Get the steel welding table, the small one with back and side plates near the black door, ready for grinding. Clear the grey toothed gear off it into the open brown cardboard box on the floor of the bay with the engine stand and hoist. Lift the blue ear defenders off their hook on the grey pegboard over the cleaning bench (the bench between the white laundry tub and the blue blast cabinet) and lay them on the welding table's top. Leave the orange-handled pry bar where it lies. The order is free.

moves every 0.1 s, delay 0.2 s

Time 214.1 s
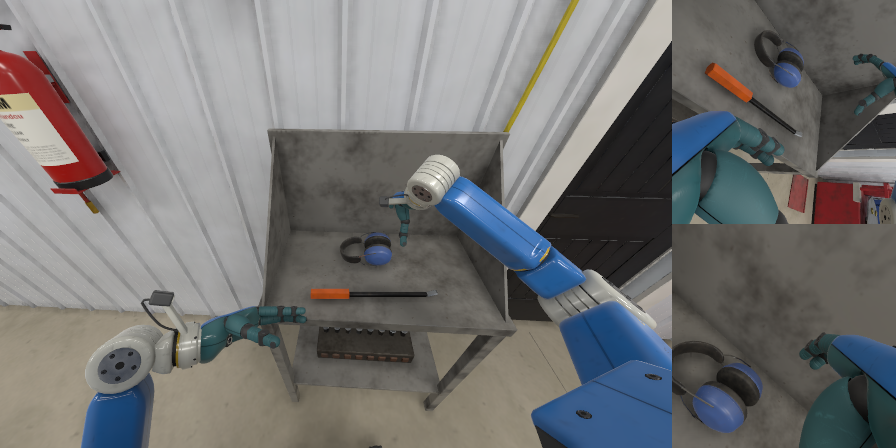C538 R538600375499600500506500600096t515464606i521630607m504631608e598585302 L475597302598488486481436426096t515512623i521394624m504394625e424637223 E495538

done
